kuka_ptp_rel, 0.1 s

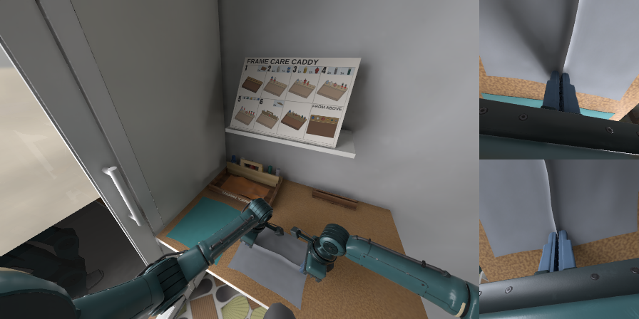R joints 49 41 -80 99 60 -69 -16, 411 -144 15, 4 16 -99, 96 -27 0, 3. L joints 32 0 -43 73 11 -101 113, 468 58 15, 6 17 -98, -96 28 0, 3. Torso joints 479. Base. Head 12 33. Camera 115 19 628, 82 17 -54, 21 -98 0

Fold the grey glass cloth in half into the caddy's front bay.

R: PTP_REL {A1 0.18, A2 0.51, A3 0.09, A4 1.35, A5 -0.65, A6 -0.33, A7 0.80}
R: GRIP(4.6)
L: PTP_REL {A1 -0.34, A2 0.29, A3 0.06, A4 1.67, A5 -0.28, A6 -0.56, A7 0.49}
L: GRIP(4.1)
